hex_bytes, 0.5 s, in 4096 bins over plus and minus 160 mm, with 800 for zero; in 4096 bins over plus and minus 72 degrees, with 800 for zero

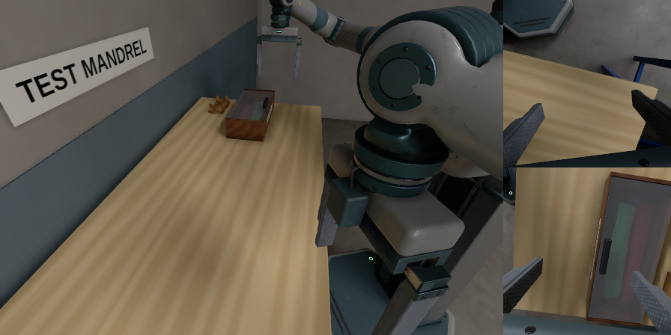R 101 307 1071, 0 100 0, -98 0 19, 128. L 121 309 191, 0 100 0, 20 0 -98, 128. Base. Camera 519, 0 58 82, 100 0 0

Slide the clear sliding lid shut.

done
